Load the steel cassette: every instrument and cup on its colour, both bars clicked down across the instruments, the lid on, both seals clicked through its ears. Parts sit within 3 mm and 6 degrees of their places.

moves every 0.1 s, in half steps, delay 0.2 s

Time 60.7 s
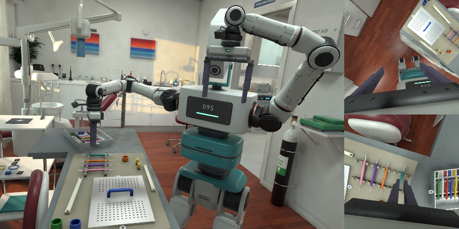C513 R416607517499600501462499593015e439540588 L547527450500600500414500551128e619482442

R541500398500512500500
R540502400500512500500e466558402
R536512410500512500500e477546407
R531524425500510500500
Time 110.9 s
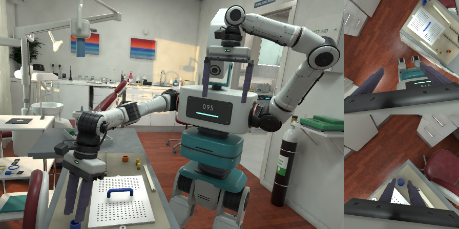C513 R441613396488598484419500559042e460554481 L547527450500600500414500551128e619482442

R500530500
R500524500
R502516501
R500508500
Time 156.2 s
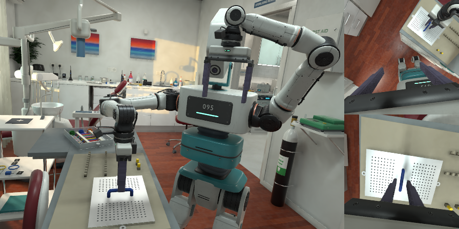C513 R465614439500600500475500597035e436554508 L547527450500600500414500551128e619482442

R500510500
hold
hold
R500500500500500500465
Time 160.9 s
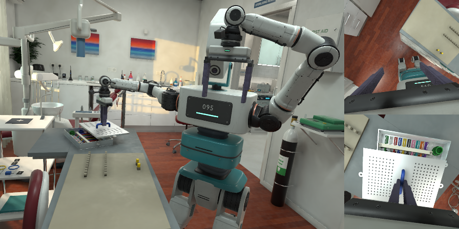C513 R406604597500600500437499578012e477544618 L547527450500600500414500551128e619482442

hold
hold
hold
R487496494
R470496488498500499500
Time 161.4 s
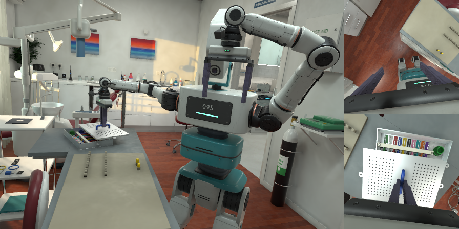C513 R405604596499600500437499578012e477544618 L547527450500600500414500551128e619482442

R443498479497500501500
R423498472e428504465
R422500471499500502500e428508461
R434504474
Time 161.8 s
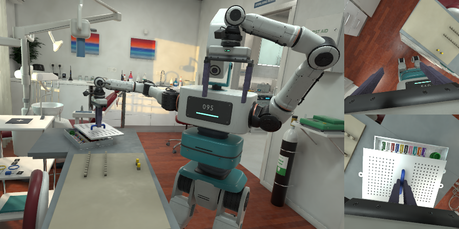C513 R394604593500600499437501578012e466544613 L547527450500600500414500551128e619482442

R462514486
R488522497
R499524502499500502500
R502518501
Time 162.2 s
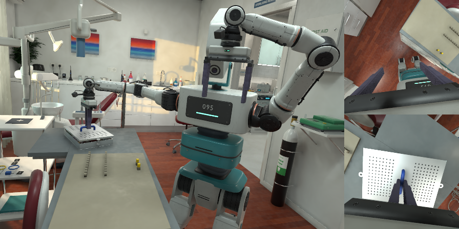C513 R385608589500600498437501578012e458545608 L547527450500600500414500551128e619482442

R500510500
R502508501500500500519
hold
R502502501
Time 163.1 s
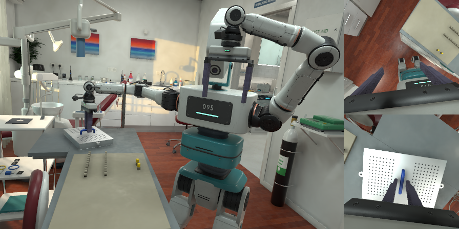C513 R385612589499600497437502578031e458545608 L547527450500600500414500551128e619482442

R500454500
R500440500
R500448500e491500495
R500466500e493504496
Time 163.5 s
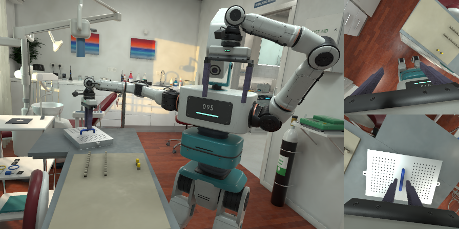C513 R385602589499600497437502578031e458543608 L547527450500600500414500551128e619482442

R500484500e495498497
hold
hold
hold
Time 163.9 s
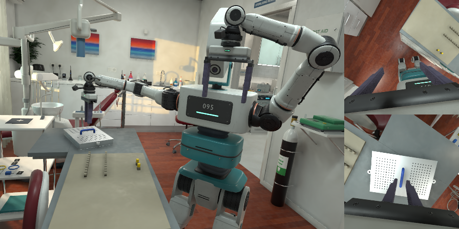C513 R385598589499600497437502578031e458544608 L547527450500600500414500551128e619482441

B500500501
B500500508
B500500522
R499500497 B500500538
R500500496 B500500552
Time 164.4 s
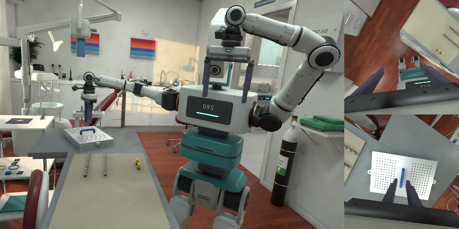C513 R384598586499600497436502577031e455544605 L549527450500600500413500550128e621482443

R500500496 L503500499 B500500562
R499500497 B500500568
B500500569
B500500567
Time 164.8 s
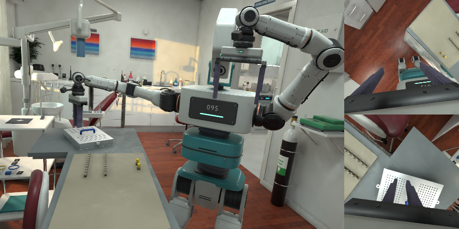C513 R376598550500600497423502563031e442544584 L563527449500600500405500532128e635482455

B500500562
B500500553
B500500540
R499500502 B500500525
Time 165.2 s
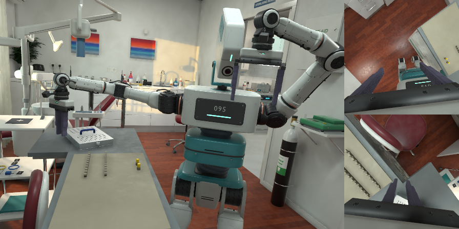C513 R374598515500600498412502548031e433543560 L578527451500600500401500514128e647482470

R500500504 L498500499 B499500510
R500500504 B493500503
L497500501 B483500504
B471500509
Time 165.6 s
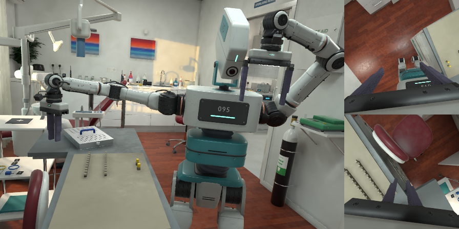C513 R375598507500600498410501543031e432543556 L581527452500600500400500509128e649482475

B461500514
B452499517
B444499520
R499500502 B438499521
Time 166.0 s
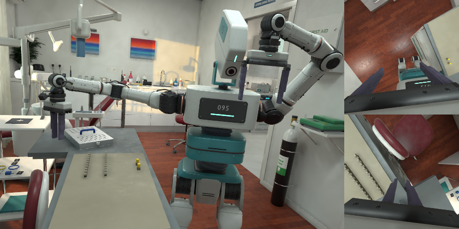C513 R377598516501600498408501540031e432543567 L585527469500600500400500506128e652482494

R500500500 B435499522
B435498523
L500500500 B436498523
B439499522
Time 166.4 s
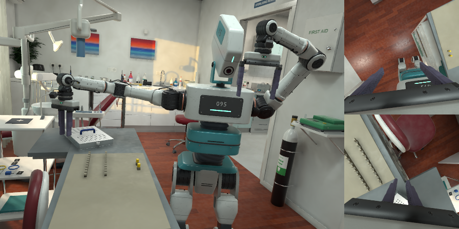C513 R379598530501600497406502535031e432543586 L590527495500600500400500500128e656482528

B443499520
B450499517
R499500502 B459499514
B469500511
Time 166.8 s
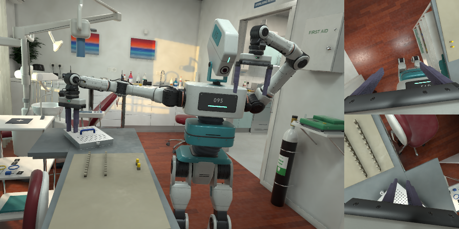C513 R381598544501600497404502528031e430543603 L594527523500600500400500493128e657482559

B479500507
B490500503
hold
hold
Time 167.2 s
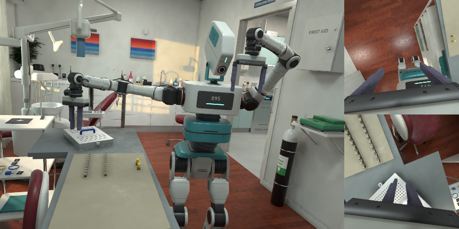C513 R382598552501600497403502526031e429543610 L594527537500600500400500490128e657482571

hold
hold
hold
hold
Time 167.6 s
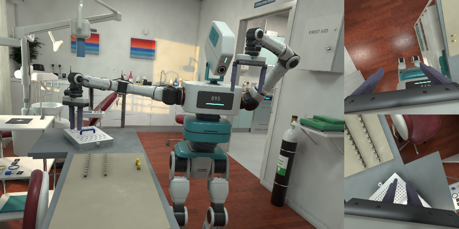C513 R382598551501600498403502526031e429543610 L594527536500600500400500490128e657482571

hold
R514500492500500500497
R532502482
R556504466
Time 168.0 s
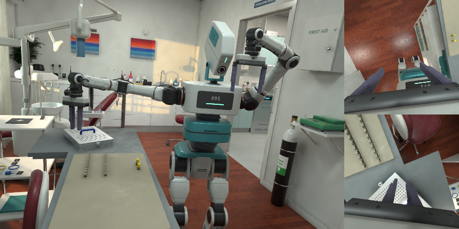C513 R383598551501600497403502526031e429543610 L594527536500600500400500491128e657482571

R577504455
R588506448e497508493
R592506446501500498500
R592506446
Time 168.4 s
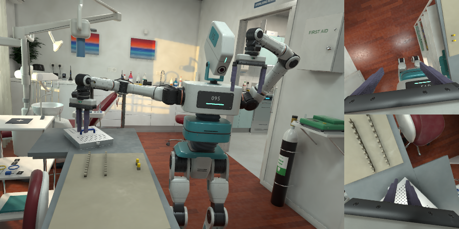C513 R400599541500600498403501526028e429544610 L594527536500600500400500490128e657482571

R592506446
R593504444500500500500
R594504445
R593506447
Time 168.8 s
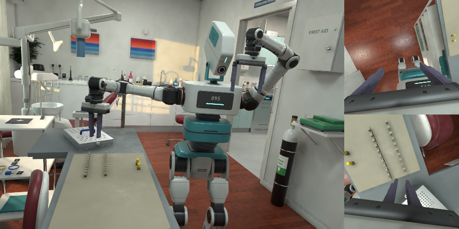C513 R418600530500600499403500526028e427544605 L594527536500600500400500491128e657482571

R592506446e491506443
R592506446501500498500e492510432
R592506446
R592506446
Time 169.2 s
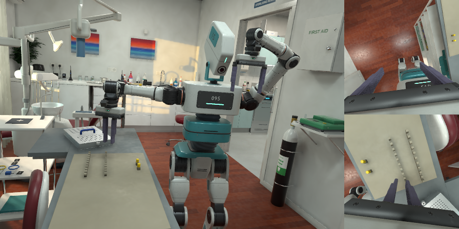C513 R438601518500600499403500526028e425544592 L594527536500600500400500490128e657482571

R593504444
R593504444
R591508448500500500500
R579520455
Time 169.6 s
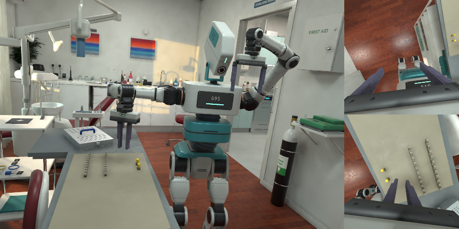C513 R458602506500600500403500526028e426546574 L594527536500600500400500491128e657482571

R562530463
R537532478
R515530491
R504520498
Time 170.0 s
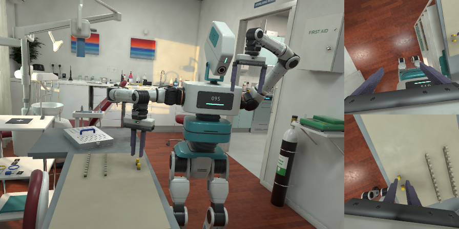C513 R472608498499600500403499526028e430548560 L594527536500600500400500491128e657482571

R500510500
hold
hold
R500500500
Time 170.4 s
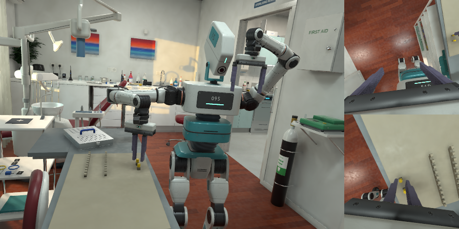C513 R472611498500600500403500526028e430548560 L594527536500600500400500491128e657482571

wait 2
R503504502
R506508501503500499500
R504514500e500498496
R502522501e499498502
R499522502e498498503
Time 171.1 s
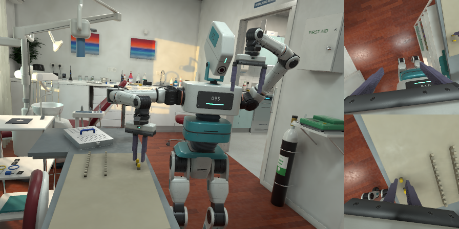C513 R473612498500600501403500526028e430549559 L594527536500600500400500491128e657482571

R500518500
R501512498
hold
R499502502
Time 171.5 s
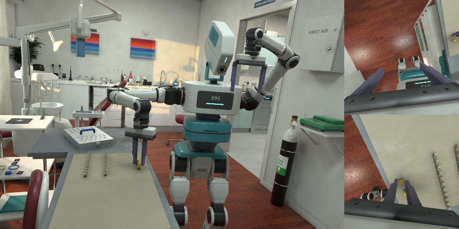C513 R473616498500600501403500526028e430549559 L594527536500600500400500490128e657482571

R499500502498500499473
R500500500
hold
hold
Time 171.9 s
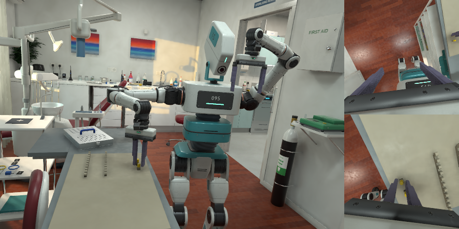C513 R473617498500600500403500526028e430548560 L594527536500600500400500491128e657482571

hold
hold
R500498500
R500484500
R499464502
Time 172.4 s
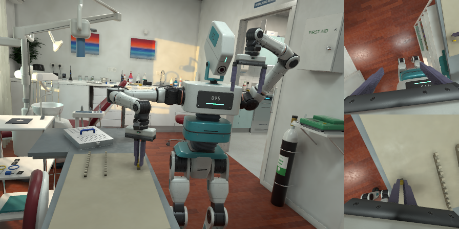C513 R473616498500600500403500526013e430548560 L594527536500600500400500490128e657482571

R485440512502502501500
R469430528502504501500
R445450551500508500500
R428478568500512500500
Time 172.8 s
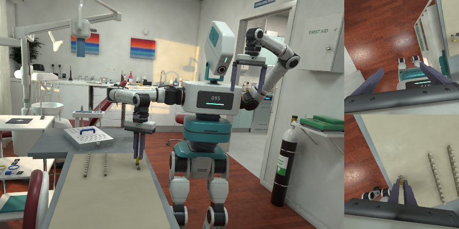C513 R470605501500600500404500527013e429546563 L594527536500600500400500490128e657482571

R419494575502514501500
R418496577502514501500
R418496577502514501500e498498602
R418498577502514501500
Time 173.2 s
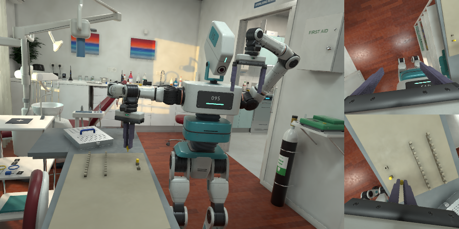C513 R453602517500600500407500536013e425544586 L594527536500600500400500491128e657482571

R419498575500514500500
R418496577500514500500
R418494577502514501500
R419496575502514501500e524504571
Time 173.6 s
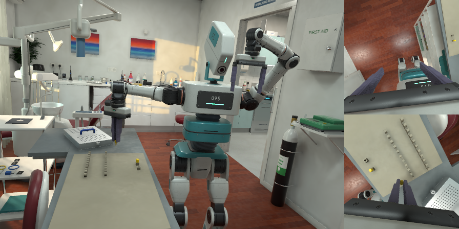C513 R433601536500600499412501547013e428544608 L594527536500600500400500491128e657482571

R419496575502514501500e525508562
R419498575502514501500
R425510569502512501500
R437522557502510501500
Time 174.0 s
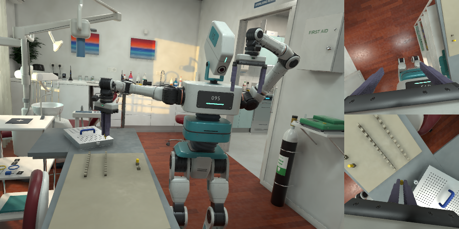C513 R418600550501600500417500555013e434544622 L594527536500600500400500490128e657482571

R460528534501506503500
R484528514
R496520502
R500512500500502500500
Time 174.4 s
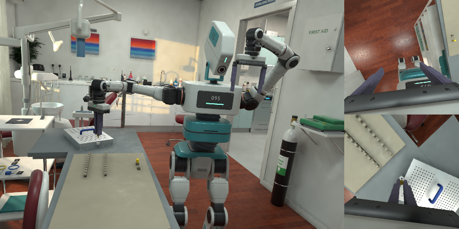C513 R409606558500600500419500559013e437544627 L594527536500600500400500490128e657482571

Re500506500
hold
hold
hold
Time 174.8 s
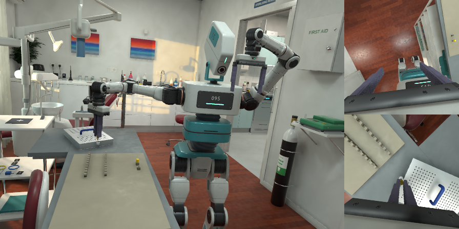C513 R409608559500600500420500560013e437545628 L594527536500600500400500490128e657482571

R503504499500498500500
R504508498
R503514499
R501522498
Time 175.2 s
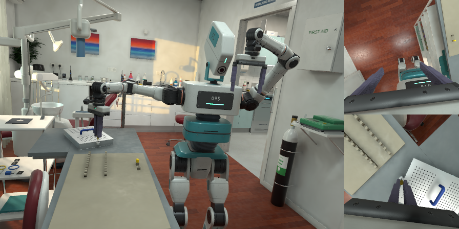C513 R409608558500600500420500559013e437545628 L594527536500600500400500491128e657482571

R500522500
R500518500
R500516500
R500516500
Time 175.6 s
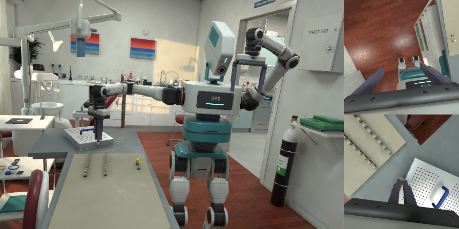C513 R409613558500600501419500559013e437545628 L594527536500600500400500491128e657482571

R500516500e500508504
R500520500e500508504
R500526500e501508498
R500530500
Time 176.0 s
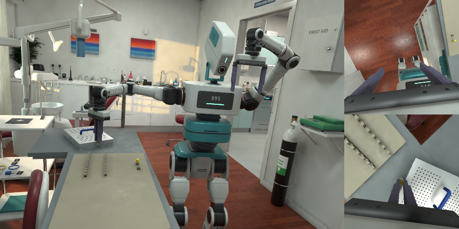C513 R409614558499600500420499559013e437546628 L595527536500600500400500491128e657482571

R501528503
hold
hold
R502518501
R502512501
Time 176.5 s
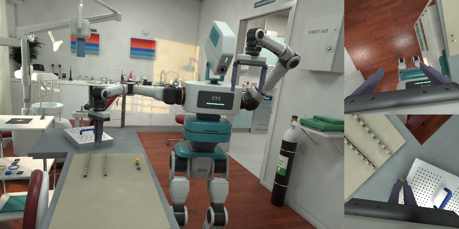C513 R409615558499600500419499559013e437546628 L595527536500600500400500490128e657482571

R502506501
R502500501501500498510
hold
hold
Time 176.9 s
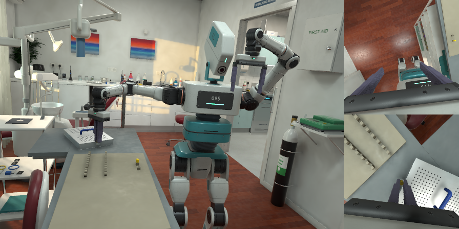C513 R409615558500600500420499559013e437546628 L594527536500600500400500490128e657482571

hold
hold
hold
R498496499
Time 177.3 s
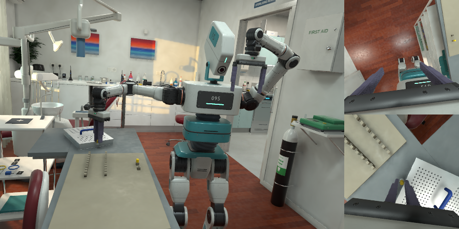C513 R409615558500600500420500559023e437546628 L594527536500600500400500491128e657482571

R498482499
R503464499
R516442489e497496493
R534432471
R560456452
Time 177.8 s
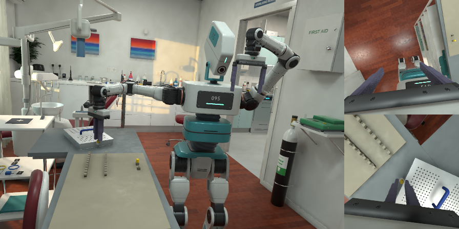C513 R411607557500600500420500559023e437545627 L594527536500600500400500490128e657482571

R578486438500500500505
R587502431
R588504429e472504438
R589504430e472508427
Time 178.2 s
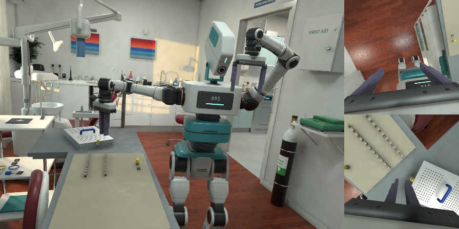C513 R424601547499600500419499559023e432543619 L594527536500600500400500491128e657482571

R588504429
R588504429
R588504429
R589504430
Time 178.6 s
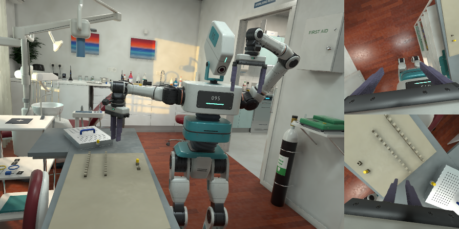C513 R443602531499600501420499559028e427544601 L594527536500600500400500490128e657482571

R587504431
R578514438
R566526446
R541532467
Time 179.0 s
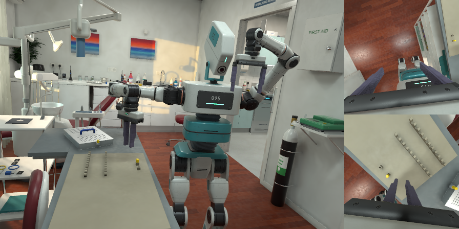C513 R464604515499600501420499559028e426545578 L594527536500600500400500490128e657482571

R517530487
R504522498
R500512500
hold
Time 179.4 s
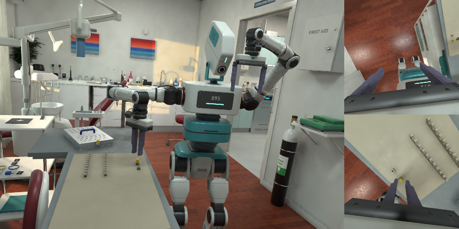C513 R469610510499600501420499559028e427546571 L594527536500600500400500491128e657482571

hold
hold
R503502499
R504508500
R504516500
